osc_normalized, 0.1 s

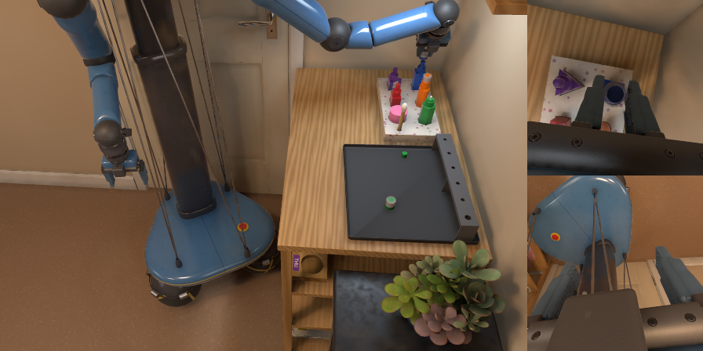R 148 -225 807, -14 2 -99, -35 -94 3, 94. L 201 819 999, -44 24 -86, 48 88 0, 27. Base. Camera 1224 -178 1821, -65 25 -72, 40 92 -5

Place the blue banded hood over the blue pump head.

[0.000, 0.000, 0.000, 0.000, 0.000, 0.000, -1.00, 0.001, 0.001, -0.004, 0.000, 0.000, 0.000, 0.64, 0.000, 0.000, 0.000]
